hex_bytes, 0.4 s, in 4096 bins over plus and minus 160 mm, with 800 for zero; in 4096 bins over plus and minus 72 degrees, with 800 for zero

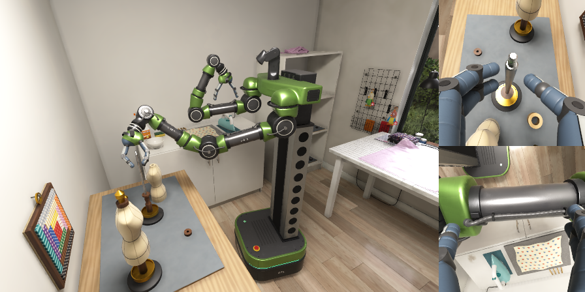R 28 316 1405, 0 100 0, -98 0 -21, 126, tips 0 -75 146, 12 74 147, -12 74 147. L -373 447 797, 25 73 -64, -93 0 -36, 30, tips 0 24 146, 12 -23 147, -12 -23 147. Base. Camera 1599, -2 43 90, 100 5 0

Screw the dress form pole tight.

8047FD7FF8008008000008008008008008008008008008008047F97FF8168017ECC28800800800800800800800800800800800800
